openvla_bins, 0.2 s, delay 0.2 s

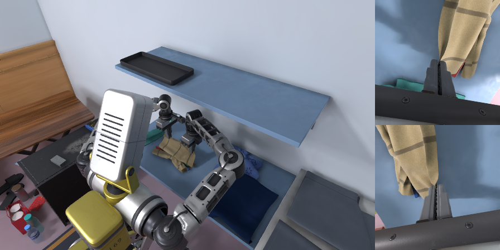R 22 124 1116, -4 75 66, 65 -48 58, 2. L -99 57 1202, 5 80 60, -65 48 -59, 2. Base. Camera 873, -3 -78 -63

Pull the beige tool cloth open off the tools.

133 126 134 128 128 128 0 133 127 133 128 128 128 12 128 128 128
